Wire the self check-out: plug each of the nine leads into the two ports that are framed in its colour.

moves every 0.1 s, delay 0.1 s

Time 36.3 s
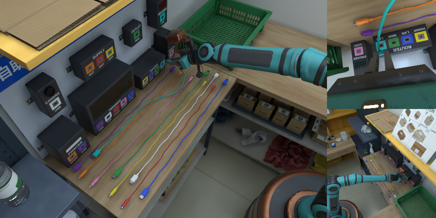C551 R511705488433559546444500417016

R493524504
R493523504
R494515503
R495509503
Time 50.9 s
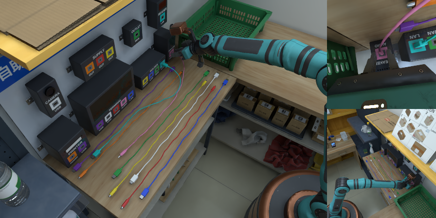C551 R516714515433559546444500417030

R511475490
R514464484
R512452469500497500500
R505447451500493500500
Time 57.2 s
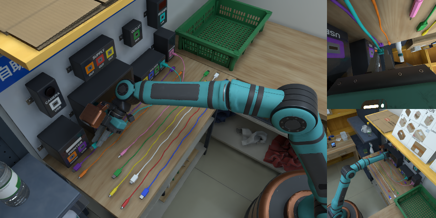C551 R438708379445559441573500432016

R537440554
R541446559500501500500
R543452563501506500500
R544456566501514499500
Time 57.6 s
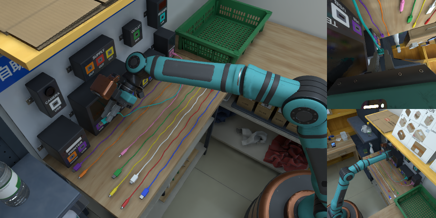C551 R448692392445559441573500432016

R545460568502522498500
R546464570503529497500
R547467572503533496500
R548470573503535497500
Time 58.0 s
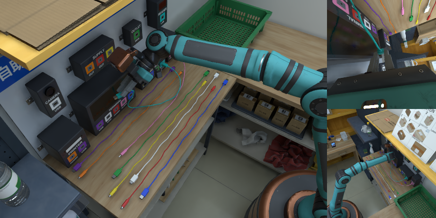C551 R463678415434561455556500417016

R549471574502536497500
R550472574502536498500
R551472574502536499500
R551472575502536500500
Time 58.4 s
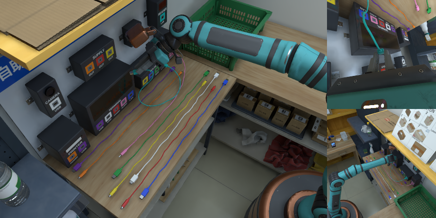C551 R478669438425564482522499403016

R551471574502536501500
R552472575502536502500
R553471574502536503500
R553471574502535503500
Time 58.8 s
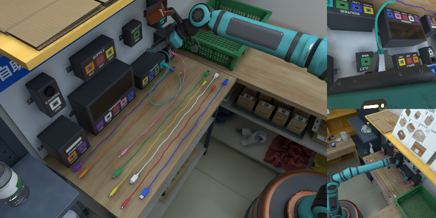C551 R493661461423563512485500401016

R553471574502534504500
R550472575501532504500
R542476577501524504500
R531481577501516502500
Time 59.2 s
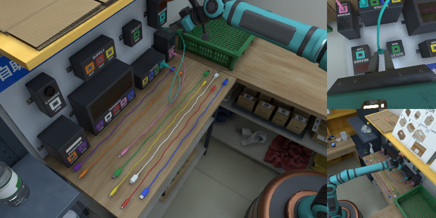C551 R509653484430560538452500412016

R513491565501508501500
R497500549
R490503530
R489503515
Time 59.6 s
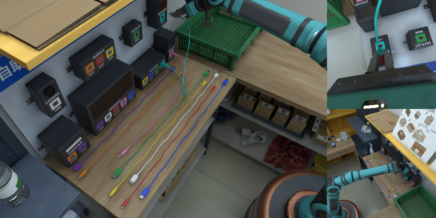C551 R514651503433559545444499417016

R493501506
hold
hold
hold
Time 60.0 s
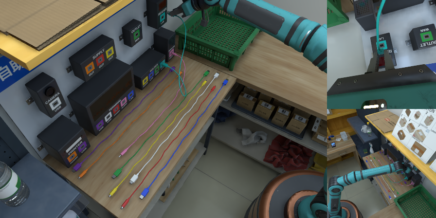C551 R511652506433559545444500417016

hold
hold
hold
R500498497
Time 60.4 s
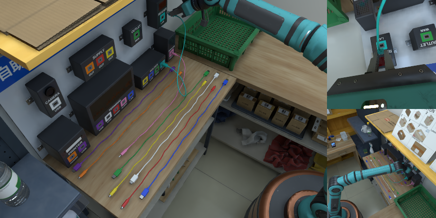C551 R511652506433559545444500417016

hold
hold
hold
hold
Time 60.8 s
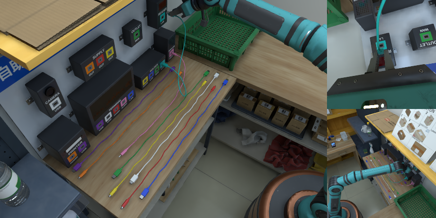C551 R511652506433559545444500417016

hold
R497508501
R495516503
R493522504
R493520504
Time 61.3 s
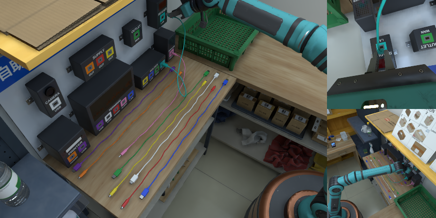C551 R510655507433559545444500417016

R493513503
R493508503
R493504503
R494501503
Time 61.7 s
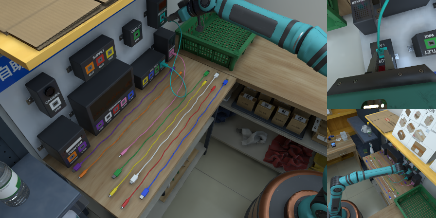C551 R508659508433559545444500417016

R495498502
R496497502501500500500
R497497501
R497498501
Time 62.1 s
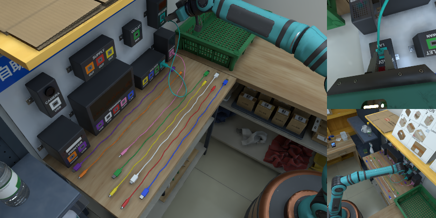C551 R506660509433559546444500417016

hold
hold
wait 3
R498499500
R496499502
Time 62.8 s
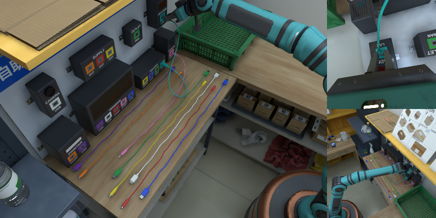C551 R506660510434559546443500417016

R494499503
R493499504
R492500504
R491500505
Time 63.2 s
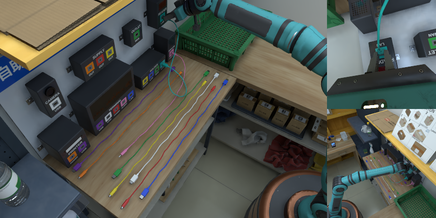C551 R505660510434559546444500417016

R491501505
hold
hold
hold
hold
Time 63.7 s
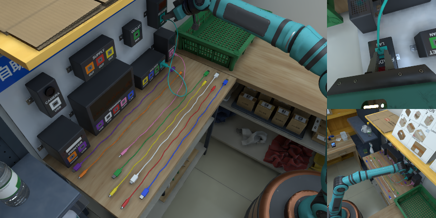C551 R504660511434560545444500417016

R497500500
R500499499
R501498498
R501498498500500501514
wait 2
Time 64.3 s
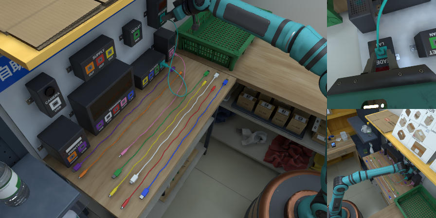C551 R503660511433559545444500417030

hold
R502497498
R504494497
R508489493
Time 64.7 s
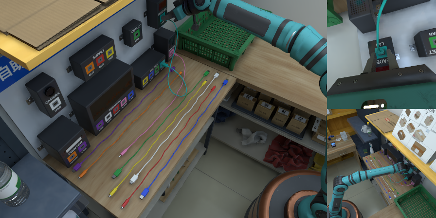C551 R504659511433559545444500417030

R520487486
R533488476
R549490463501498500500
R559492450501495499496
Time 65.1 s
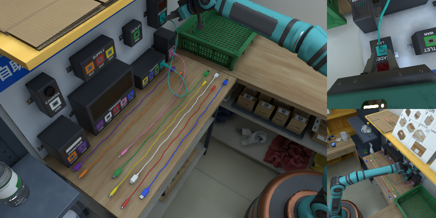C551 R510657507433559545444500417030

R555497435501490498500
R542503424500486498500
R513513417500481497500
R485520416500477497500
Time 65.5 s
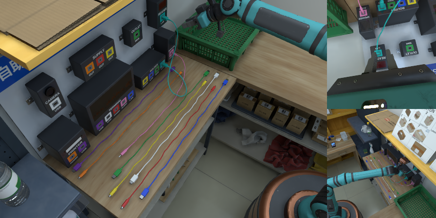C551 R525656488430559539452502412026

R461525418500475498500
R448528421499473498500
R442528423499473499500
R441528424499472499500
